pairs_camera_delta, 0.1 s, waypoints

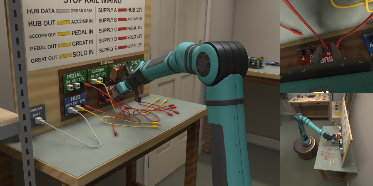R -119 20 1542, -62 48 62, -61 20 -77, 32. Base. Camera 1374, 1 -96 -27

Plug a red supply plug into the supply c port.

position x=+30 y=-8 z=-44 rotation rx=-0.2 ry=-11.7 rz=-3.7 | base forward=+0 left=+0 turn_left=+0.0
